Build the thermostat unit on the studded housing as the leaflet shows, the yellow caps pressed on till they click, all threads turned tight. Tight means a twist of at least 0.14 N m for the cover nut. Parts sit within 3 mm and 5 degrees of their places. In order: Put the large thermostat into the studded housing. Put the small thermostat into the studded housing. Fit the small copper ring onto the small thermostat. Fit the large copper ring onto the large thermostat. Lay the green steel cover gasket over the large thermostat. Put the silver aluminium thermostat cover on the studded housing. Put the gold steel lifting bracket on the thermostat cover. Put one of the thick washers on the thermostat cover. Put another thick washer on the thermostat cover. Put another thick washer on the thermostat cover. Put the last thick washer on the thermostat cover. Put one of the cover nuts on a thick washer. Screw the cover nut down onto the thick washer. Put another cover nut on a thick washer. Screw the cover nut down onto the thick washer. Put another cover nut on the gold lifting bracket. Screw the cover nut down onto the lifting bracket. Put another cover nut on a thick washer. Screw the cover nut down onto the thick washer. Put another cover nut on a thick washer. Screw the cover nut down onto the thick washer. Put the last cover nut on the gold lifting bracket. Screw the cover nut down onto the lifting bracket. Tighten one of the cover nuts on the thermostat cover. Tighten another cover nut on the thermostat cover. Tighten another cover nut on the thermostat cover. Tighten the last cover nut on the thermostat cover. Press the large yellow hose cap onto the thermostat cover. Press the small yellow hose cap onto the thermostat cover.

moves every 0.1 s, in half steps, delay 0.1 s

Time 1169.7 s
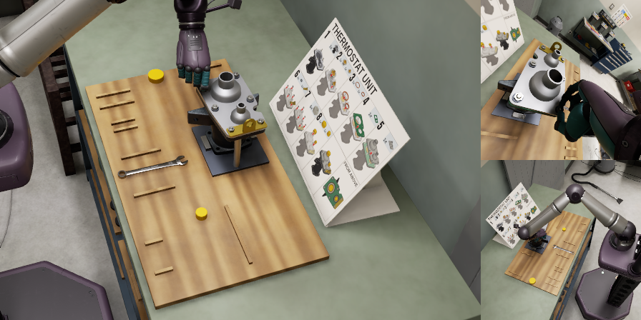C549 R490780552499600500515500401006t515532606i519560609m507545563r491542556l478542551e450679513

R500496497501478499500t502498500i499505499m500499507r500499504l500499503
R500496497501472499500i499502499m500498507l501497504
R500498497500472500500m500500506r500499506l501499505
R497498497500478500500i500499500m500500505
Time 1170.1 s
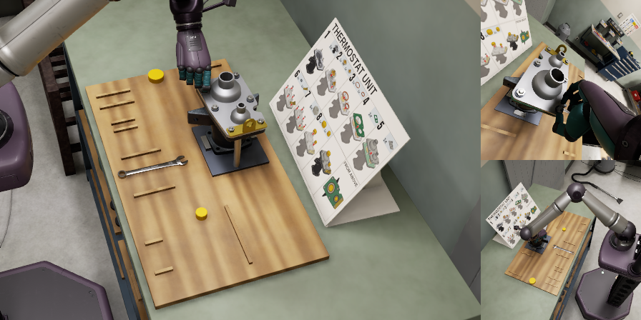C549 R490779552500600501528501404009t517530607i517565608m507543570r491541561l479539555e449677512

Rr499500504l500500503
Rr499500502
R500498497r500500502l500500502
hold
Rr500500501
hold
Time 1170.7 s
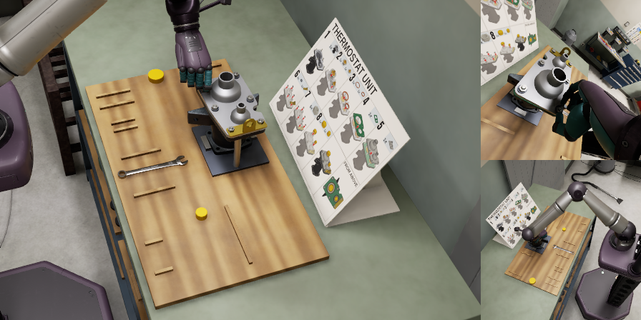C549 R490779552500600500533500406009t517530606i518564608m507543574r490540566l478539559e449676511

Rt500501500i500499500m500500501
R499500499t500502499i500498499
R500502497499502499500t501505498i501495498m500500498r500500498l501500498
Rt500502499i500498499m500501500r500501500l501500500
R500500497499504499500t500499501i500500501r500500501
Rt500502501i500497501
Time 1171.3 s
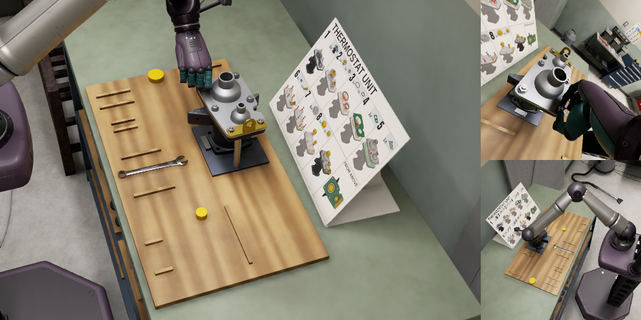C549 R490780552500600500532500405004t517533605i518561607m507544573r490540565l479539559e449677512

hold
Rt500504500i500495500
R498500496501502501500t500499500i500499500
Rt501507496i502492496m500500499r500500498l500500499
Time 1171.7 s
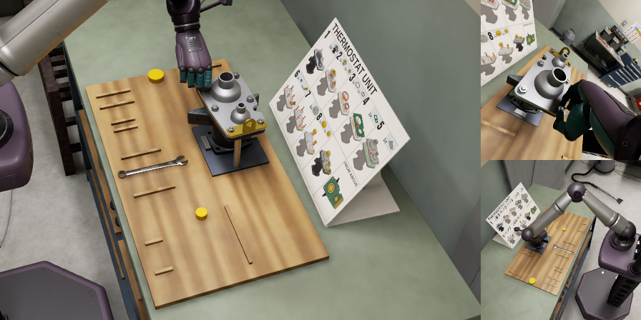C549 R490780552500600500531500405003t517534607i518559608m507544574r490540566l479539559e449677512

Rt502515491i503486491m500500497r500500497l500500497
R499500499500502500500t503521487i504482487
Rm500500497r500500497
Rt503521487i504481487m500500497r500500497l501500498
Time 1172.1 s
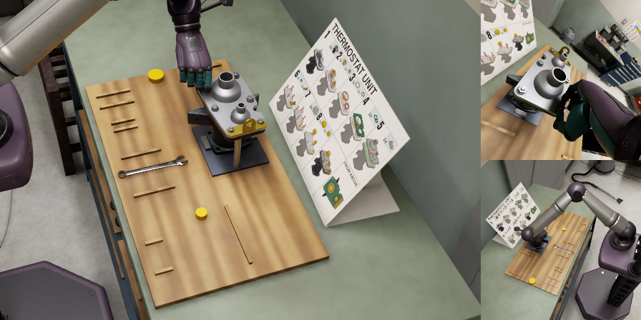C549 R490780552500600500530500405002t517535606i519558608m507544571r490540563l479539557e449677512

R499500499500502500500m500500497l501501498
R497500497500508500500m500500497r500500497l501501498
R497500497500518500500m500500497r500500497l500500498
R497500497500528500500
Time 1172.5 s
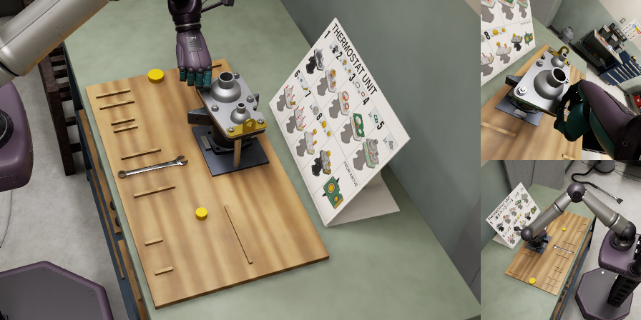C549 R491780552500600500528500404002t517535606i518558608m507544568r490540560l479540555e449677512

R497500497500532500500m500500497r500501497l500500498
R497500497500534500500
R497500497500534500500
R496500499500536500500m500501498r499501499l500501499
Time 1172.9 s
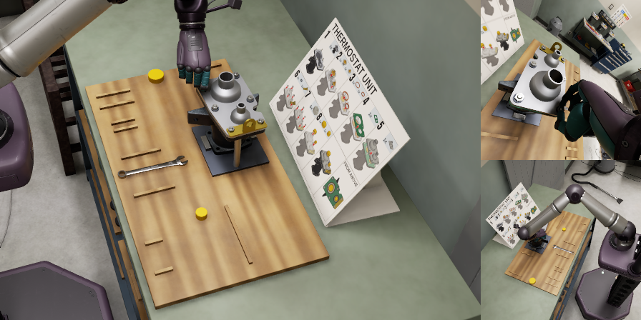C549 R491780552500600500511500401002t515535606i518559608m507544564r490541557l479540552e450680513

R496500499500536500500
R496500499500530500500
R494500497501524501500i505480486r500502499l500501499
R494500497501516501500
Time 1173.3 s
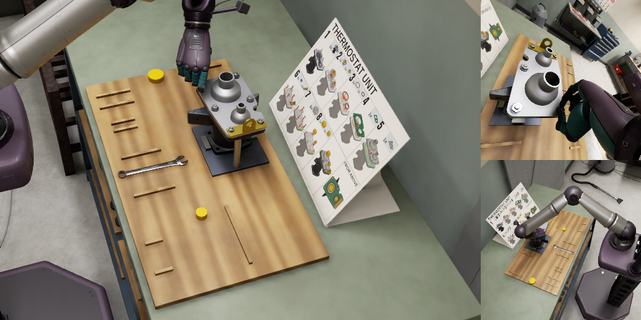C549 R491780552500600499492499400003t513534606i518559608m507545563r490542556l478541551e452683515

R494500497501514501500
R493500499500512500500
R493500499500514500500t510522486
hold
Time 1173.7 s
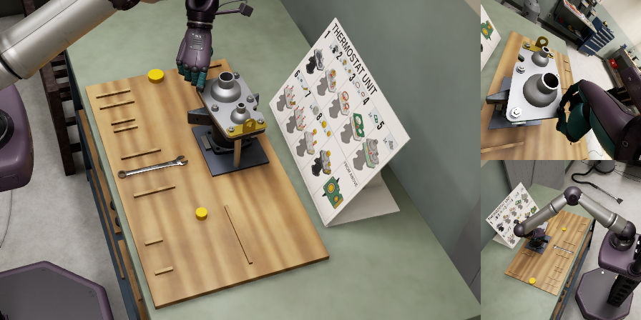C549 R491780552500600500485500401003t512534606i518558608m507545563r490543556l478542551e453684514

hold
hold
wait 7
Rt511522485
hold
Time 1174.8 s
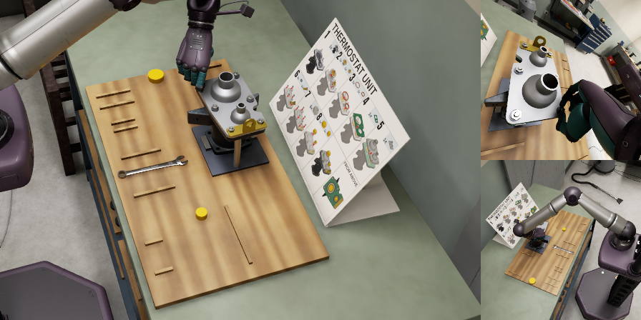C549 R491780552500600500483500402003t513534607i518558608m507545563r490543556l478542551e453684515

hold
R497498497500500500500
hold
hold
hold
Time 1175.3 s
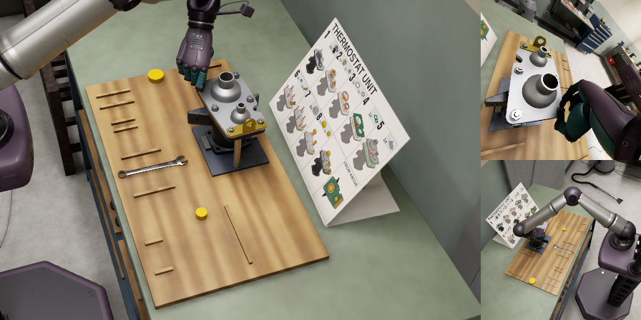C549 R491780552500600500483500401003t516534607i518558608m507545563r490543556l478542551e453684515

R500498497500500500500
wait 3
R496500499t507521487i504482488
R493500499500498500500t504510495i502491495
R493498499500496500500t500499500i500501500
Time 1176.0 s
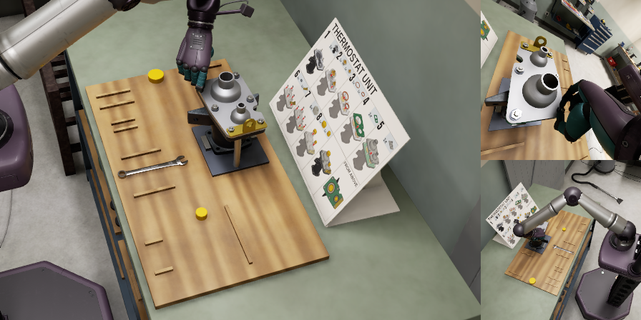C549 R491780552500600500484500401003t516534607i518558609m507545563r490543556l478542551e453685515

R493498499501492501500t499497500i499503500
R494498497501484501500t499495500i499505500
R497498497500476500500t499495501i499505500
R500498497500478500500t501498500m500499502r500499502l500499501
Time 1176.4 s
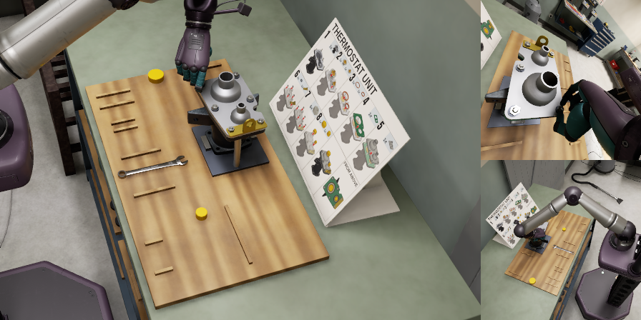C549 R490780552500600500490500401009t516530607i518562608m507545563r490543556l478542551e452684514

Rm500499506r500498504l500498504
Rr500499503l501497504
Rt501501499i500500499m500500506r500499506l501499505
Rm499500506r500499505
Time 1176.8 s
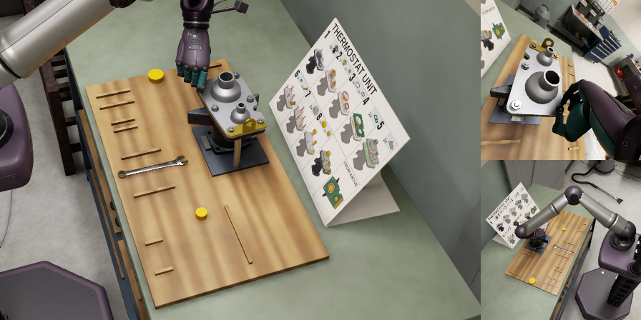C549 R490780552500600500497500400010t517529607i517564608m507544568r490541559l478539554e452682514

Rl500500503
Rr500500502
R498484496501492499500t500499500i500501500r500500502l500500502
R497460497501476499500m500500501r500500502
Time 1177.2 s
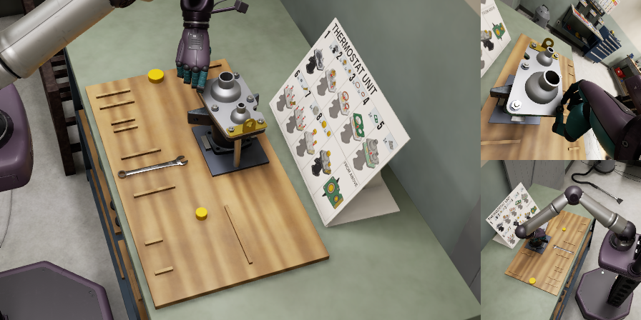C549 R490779552500600500498500400010t517530606i518565608m506544573r490540565l478539558e452682514

R497442497501454496500l501500501
R497438497501434493500
R496444496500422489500
R496450496500416486500
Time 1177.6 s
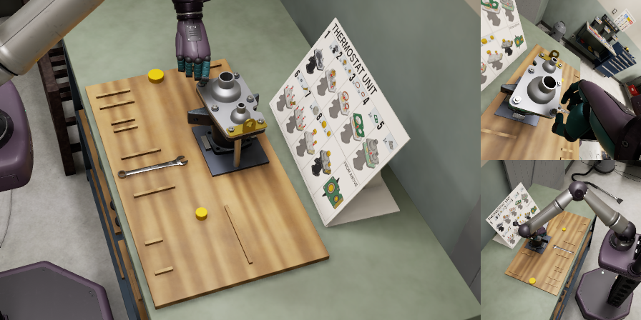C549 R490771552502600501524500403011t517529606i518565608m506544574r490540566l479539559e448675511

R497454497498416484500
R500458500498416484500
R504462501495416485500
R507466501494416483500
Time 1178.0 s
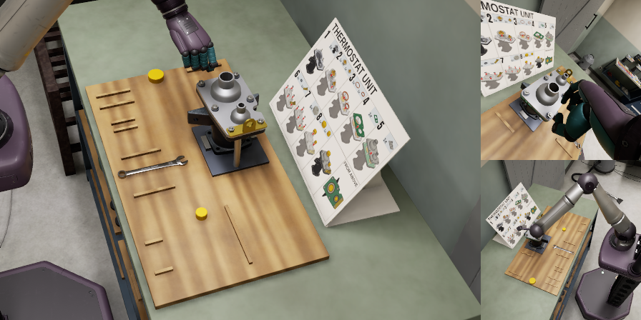C549 R491763552511599503571494429011t517529606i518565608m506544574r490540566l479539559e438661502

R510468504492416482500
R514472505490416482500
R519478507488416483500
R523484508487416485500
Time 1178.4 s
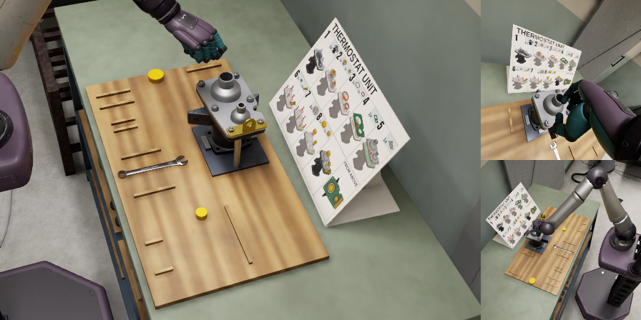C549 R494759554519598504594483471011t517529606i518565608m506544574r490540566l479539559e432654495

R524488509485416486500
R524490509484418485500
R526492508483418486500
R526496508483418489500
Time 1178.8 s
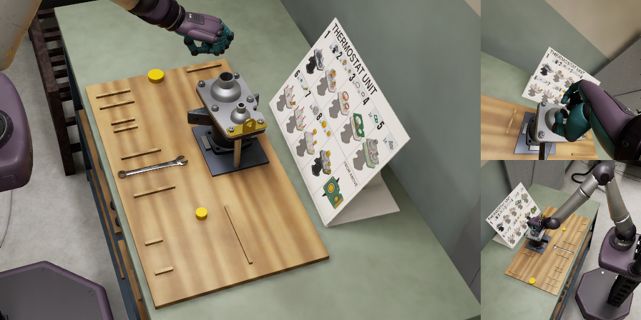C549 R498757555523597505596476514011t517529606i518565608m506544574r490540566l479539559e430652491

R529498508480418492500
R529500510480418495500
R530500509480418495500
R530504509480416498500
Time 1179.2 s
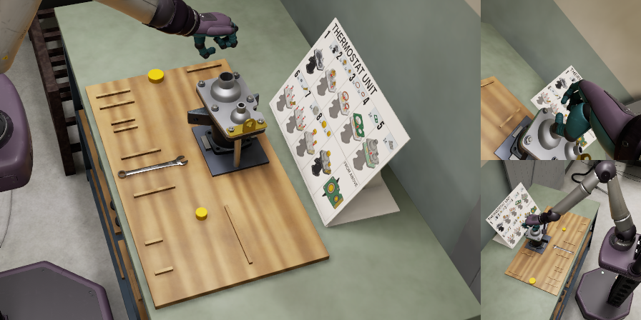C549 R502757557525597505578477559011t517529606i518565608m506544574r490540566l479539559e430652486

R530506509482416499500
R530508509480416501500
R527514509480418503500e547538514
R526518508482416505500e554546521
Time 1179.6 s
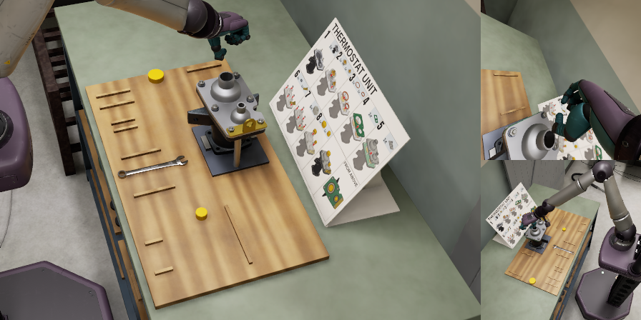C549 R507758559523597505541485590011t517529606i518565608m506544574r490540566l479539559e435655484

R521524506483416506500e563558521
R517528502485416508500
R510532501485416510500
R507534498486416512500
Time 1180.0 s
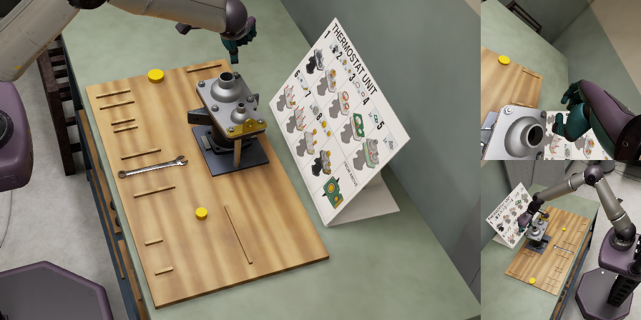C549 R511763561517598505494496600011t517529606i518565608m506544574r490540566l479539559e444664487

R504538498489416512500
R501540499490414510500
R500546497492414509500
R499550499493416507500
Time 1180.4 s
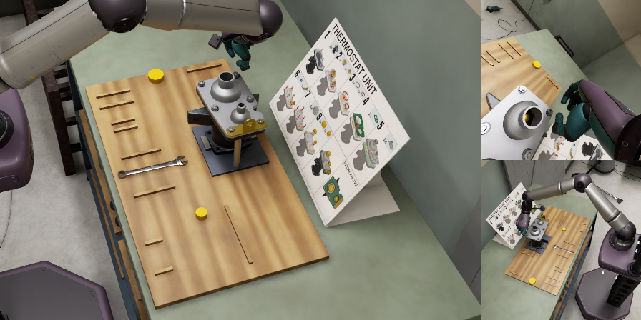C549 R511769561509599505448501585011t517529606i518565608m506544574r490540566l479539559e456679492

R500550497496428504500
R497546497497450503500
R497532497499472501500
R497518497
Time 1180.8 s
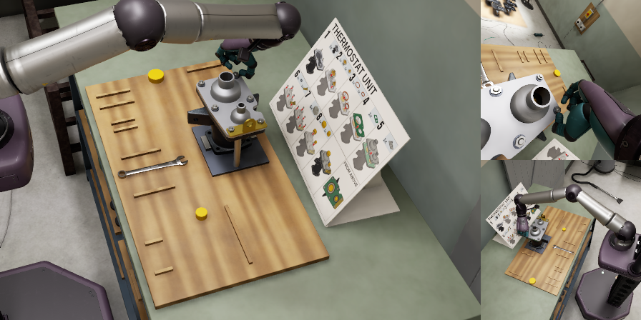C549 R511778561504600505419501558011t517529606i518565608m506544574r490540566l479539559e463697501

hold
hold
hold
R500502500499504501500t500501500i500499500
R499504501499508501500t501504499i501496499m500500499r500500499
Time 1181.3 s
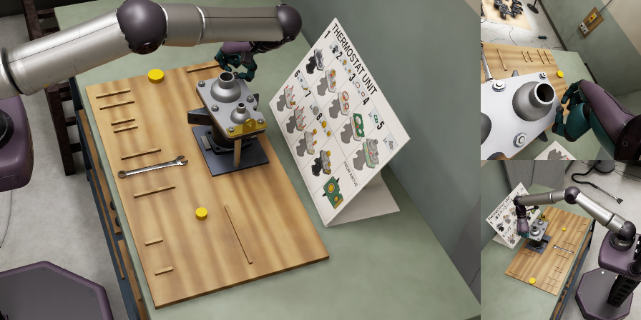C549 R511779561504600505418501557011t517529606i518565608m506544574r490540566l479539559e463698502

R499504501499508501500t500502500i500497500m500500501r499500500
R497500500499506501500t501505498i501495498m500500499r500500499l500500499
R499498499t500502501i500496501m500500501r500500501l500500501
R499498499500504500500t500502501i500496501
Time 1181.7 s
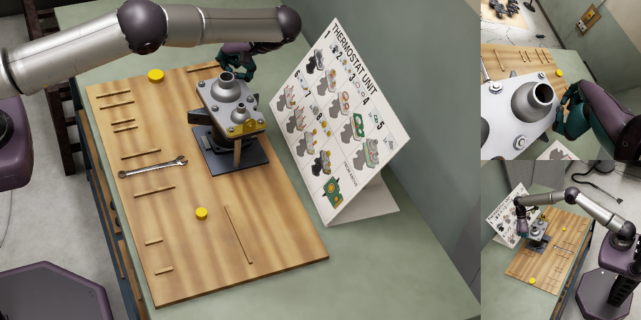C549 R511780561503600503420500560005t518533605i518561607m506543574r490540565l479539559e463699502

Rt500502501i500496501l500500501
Rt500497500i501495500
Rt500504497i501494496m500500499r500500499l500500499
R500500497500502500500t501513493i502487491m500500497r500500497l500500497
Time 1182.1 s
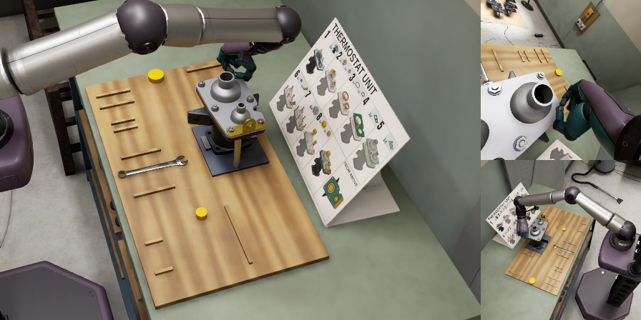C549 R511780561503600503421500561003t518533606i518559609m506543574r490540567l479539560e463698502

Rt502520488i504482486l501500497
Rm500500497r500500497
R498498496499502501500t503520488i503480486m500500497r500500497l501501498
R500498497499504501500m500500497l501500498
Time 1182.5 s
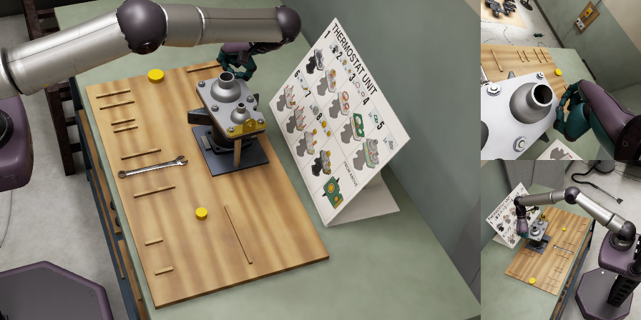C549 R511780561503600503421500562002t517534606i519558608m506543571r490540563l479539557e463698502

R500500497497514503500m500500497r500500497l500500498
R500500497496526504500m500500497r500500497l500500498
R500500497495534506500
R500500497493538507500m500500497r500501497l500501498
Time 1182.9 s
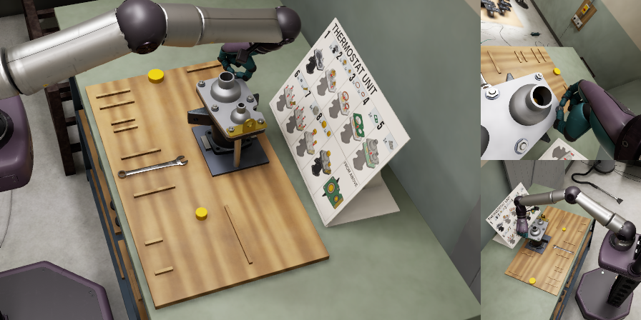C549 R511780561502600502426500567001t518535606i519558608m506544567r490540560l479540554e463698501

R500500497495538509500
R500500497495538509500
R500500497495538509500m500501498r500501498l500501498
R500500497495540509500
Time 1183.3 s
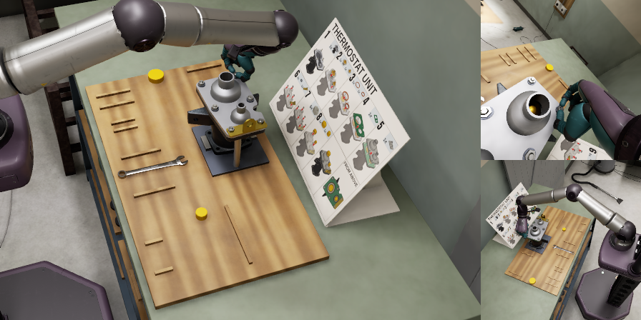C549 R511780561497600498442500581001t518535606i519558608m506544565r490541558l478541553e463695499

R500500497495540509500
R500500497496540510500m500501499r499502499
R500500497497538509500
R500500497497536509500
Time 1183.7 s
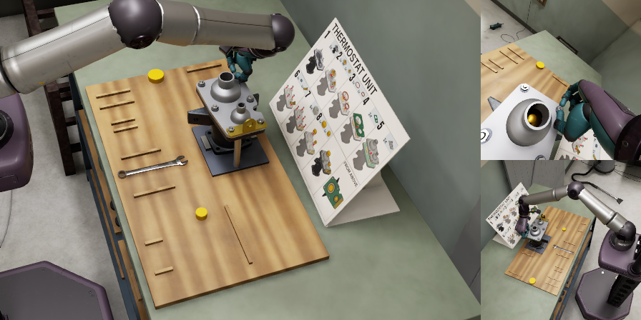C549 R511780561491599496464500593002t517535606i519558608m506545563r490542556l478542551e461691497

R500500497499526507500
hold
hold
hold
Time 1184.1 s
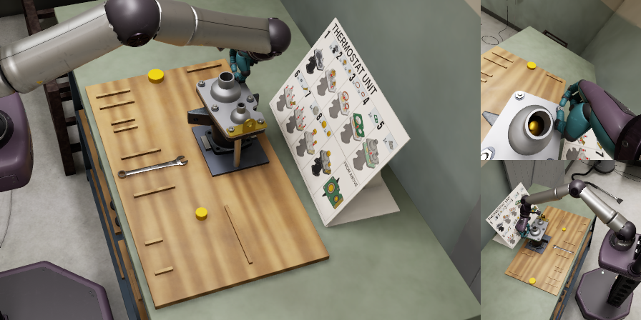C549 R511780561486599497477500597002t517535606i519558608m506545562r490543556l478542551e461689496

hold
R497500497500498497500t502511495i502489494
R497498497500494497500t501500500i500499500
R497498497500492497500t500498500i500502500
R497498497501488499500t499495500i499504500
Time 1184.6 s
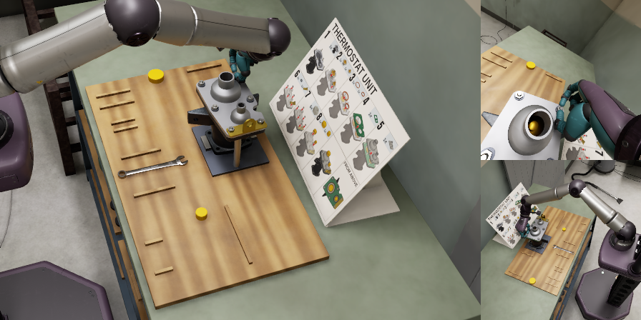C549 R512780561487599497476500597002t518535606i519558609m506545562r490543556l478542551e461689496

R499498499501482496500t499494502i499505500
R499498499504470493500t500497500
R496498499505452489500i499503500m500499504r500498504l500499503
R496498499509434484500m500498507r500499504
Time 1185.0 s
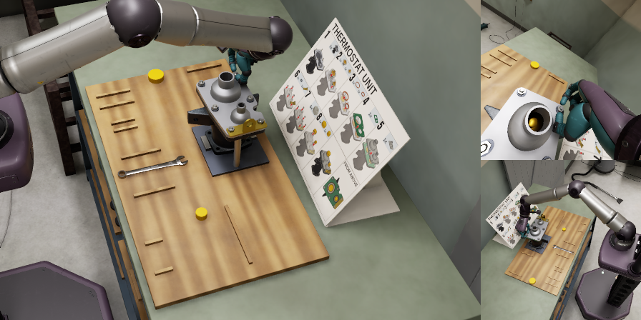C549 R512780561489599496468500595010t517529607i518563609m506545562r490543556l478542551e461690496

R494496500511424483500i500501499m500499508r500498507l501498506
R494498500514418483500i500500499m500499507r500500504l500499504
R496498499515418484500m500500505r500500504l500500503
R496498496518416487500r500500502l500500502
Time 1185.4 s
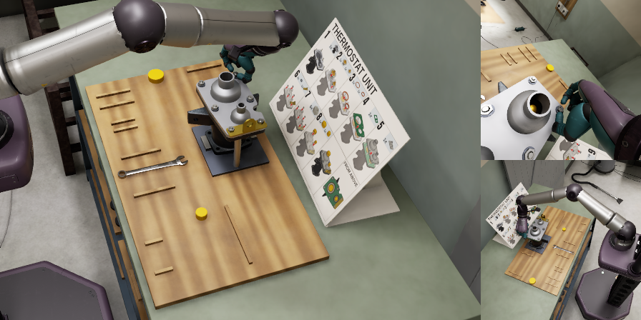C549 R511779561500600500433500574009t517530606i518564608m506544571r490541562l478540556e463696499

R496498496518418490500r500500502
R496498496518422492500m500500501
R497498497513444495500r500500501l501500501
Rr500499501
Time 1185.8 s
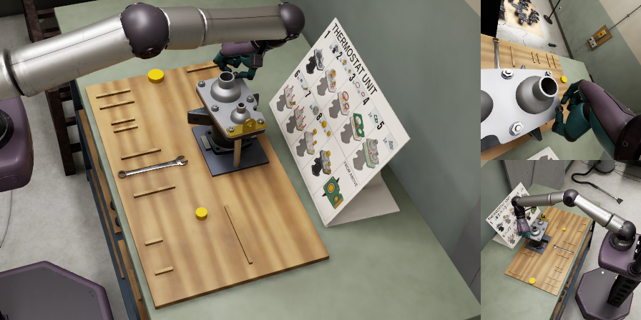C549 R511779562504599512407500536009t517530606i518564608m506543574r490541564l478540558e464704505

hold
Rr500499501
hold
hold
R497500497t500501500i500498500
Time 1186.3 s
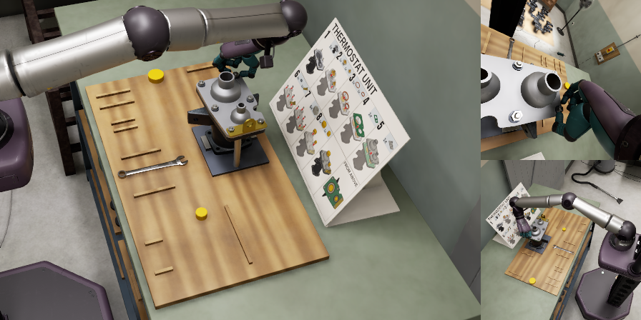C549 R511779562503599515403500523009t517530606i518564608m506543574r490540566l479540559e464707507

R497502497500502497500t501505498i501495498m500500498r500500498l500500499
Rt500502499i500498499m500501500r500501500l500499500
R498500496499504499500t501506498i501495498m500500498r500500498l500500499
Rt500502501i500497501m500500502r500500501l500500501
Rm500500501
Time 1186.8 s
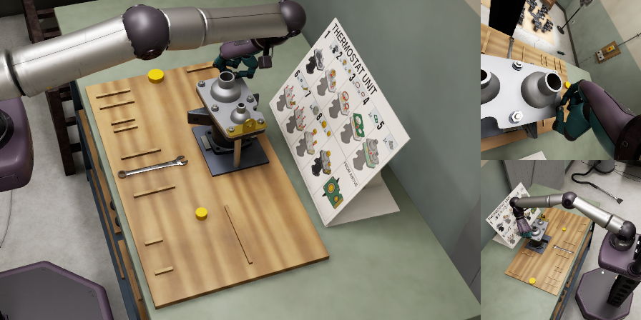C549 R511780562505599515403501524004t518533605i518561606m506544573r490540565l478539559e464705506

R497498497500502500500t500498501i500500501
Rt500507497i501493496m500500498r500500499l501500499
R497500497500502500500t502515492i503486491m500500497r500500497l501500497
R499500499500502500500t502519489i503483489m500500497
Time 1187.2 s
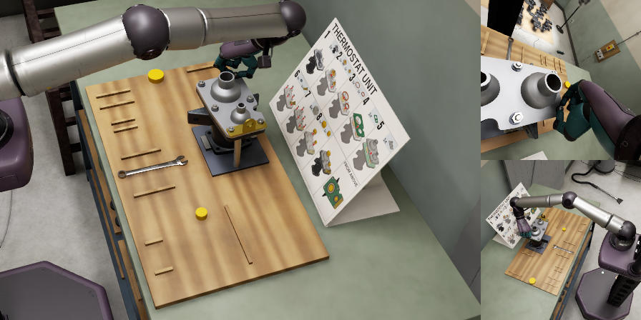C549 R511780561505599514403501525002t518535605i518559607m506543573r490540565l479539559e464705506

Rm500500497r500500497l501500497
R499500499500502500500t503520488i504481488m500500497r500500497
R497500497m500500497l501501498
R497500497500504500500i503481487m500500497r500500497l500500498
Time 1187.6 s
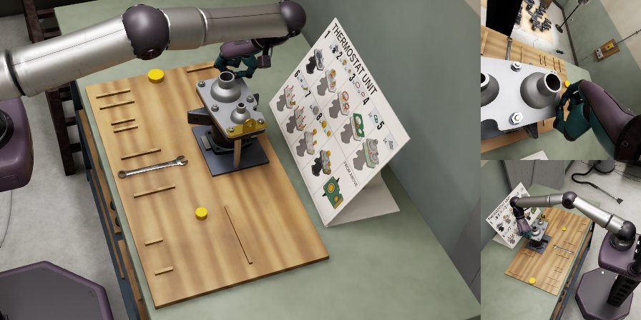C549 R511779561505599514404501526001t518535606i519559608m506543569r490540561l479539555e464705506

R497500497496514502500m500500497l500500498
R499500499494528503500
R499502499492536503500m500500497r500501498l500501498
R499502499490540505500
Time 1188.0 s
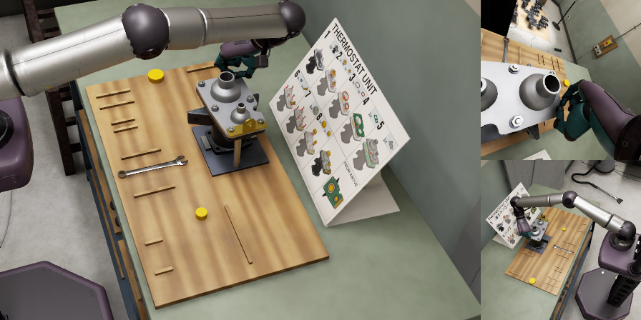C549 R511779561505599511406500535001t518535606i519559608m506543566r490540559l479540553e464703504

R499502499490542505500
R500502500492542506500m500501499r500501499l500501499e495478490
R500502500492542506500
R500502500492542506500
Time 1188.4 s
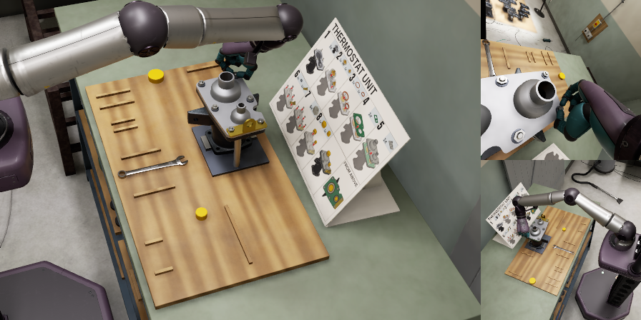C549 R511779561504600506415500553001t517535606i519559608m506544564r490541557l478541552e464700502

R500502500492542506500m500501499r499501499
R500502500493542507500
R500502500493542507500
R501502499495542509500
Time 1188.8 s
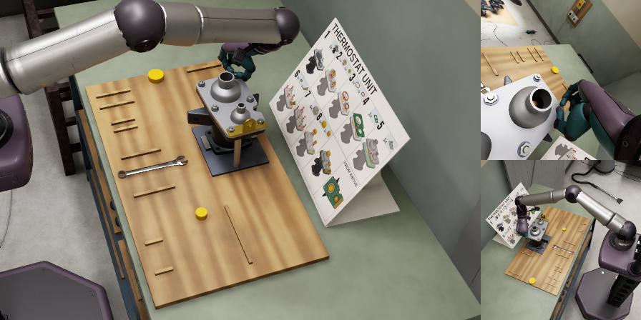C549 R511779561500600500432500574002t517535606i519559608m506545562r490542556l478541551e463695500

R501502499495542509500
R501502499495542509500
R501502499495542509500
R501502499496542510500
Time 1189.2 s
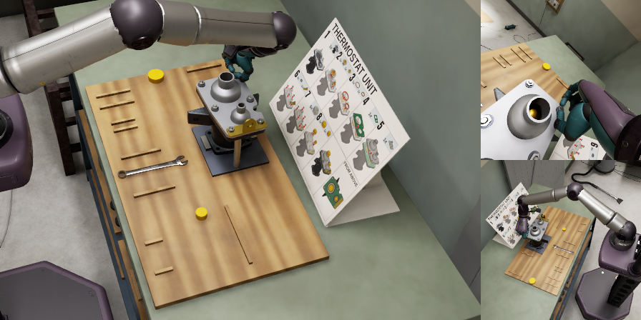C549 R511779561496600497449500586002t517535606i519559608m506545562r490542556l478542551e462693498

R501502499496542510500
R500502497496540510500
R500502497496530507500
hold
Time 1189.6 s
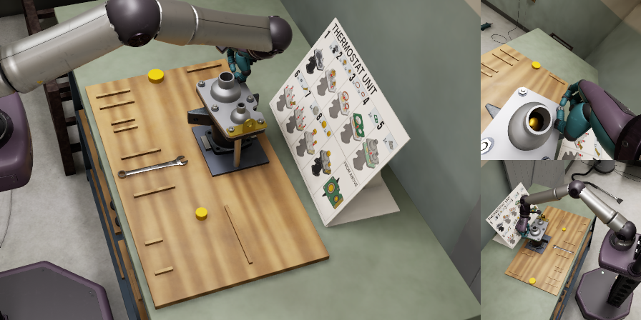C549 R511779561489599497470500595002t517535606i519559608m506545562r490542556l478542551e461689496

hold
hold
hold
hold
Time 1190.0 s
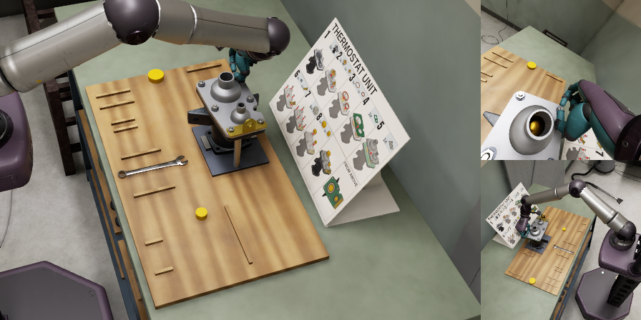C549 R511779561487599497477500597002t517535606i519559608m506545562r490542556l478542551e461688496

hold
hold
hold
hold
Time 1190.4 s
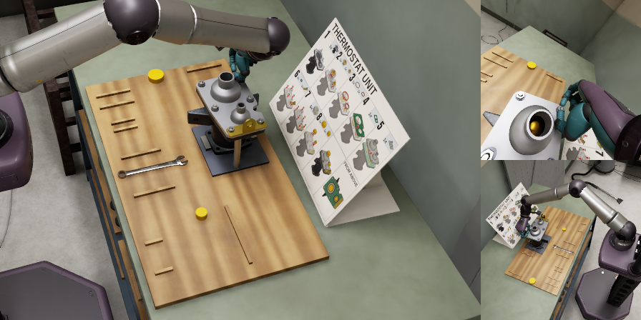C549 R511779561487599497477500597002t517535606i519559608m506545562r490542556l478542551e461688496

hold
hold
hold
R499498499
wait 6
